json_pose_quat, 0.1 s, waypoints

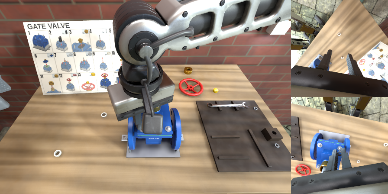R 292 6 188, 0 -1 -100, -41 91 -1, 12. L 301 284 274, 0 0 -100, 87 50 0, 43. Base. Head 0 49. Camera 118 0 475, 66 0 -75, 0 -100 0
{"right": {"position": [0.292, 0.006, 0.188], "rotation": [0.000, -0.207, 0.978, -0.003], "gripper": 0.012}, "left": {"position": [0.301, 0.284, 0.274], "rotation": [0.001, 0.501, 0.865, 0.001], "gripper": 0.043}, "base": [0.000, 0.000, 0.000], "head": [0.000, 0.849]}

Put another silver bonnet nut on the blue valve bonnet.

{"right": {"position": [0.292, 0.006, 0.174], "gripper": 0.007}, "left": {"position": [0.301, 0.284, 0.273]}, "head": [-0.006, 0.848]}
